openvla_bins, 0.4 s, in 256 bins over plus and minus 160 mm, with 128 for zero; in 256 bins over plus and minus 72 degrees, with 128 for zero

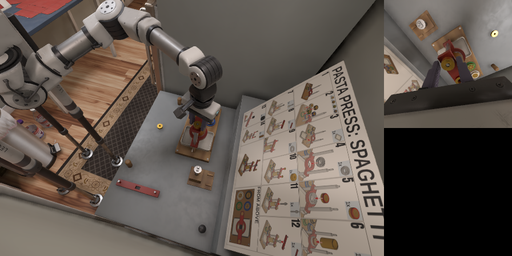R 20 -14 622, -6 54 84, -83 -49 26, 36. Camera 753, 6 -54 -84

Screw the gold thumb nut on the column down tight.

128 128 129 130 112 103 37
